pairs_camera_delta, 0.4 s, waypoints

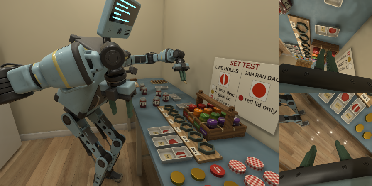R -63 71 528, 9 87 48, 90 13 -41, 55. L 333 -105 1103, 11 96 -25, 98 -6 19, 8. Base. Camera 460, -1 -95 -32

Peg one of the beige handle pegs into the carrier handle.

R: position x=+0 y=+0 z=+0 rotation rx=+0.1 ry=+0.0 rz=+0.0 | L: position x=+44 y=+34 z=-102 rotation rx=-10.0 ry=+2.3 rz=-1.7 grip=-8 | base forward=+0 left=+0 turn_left=+0.0
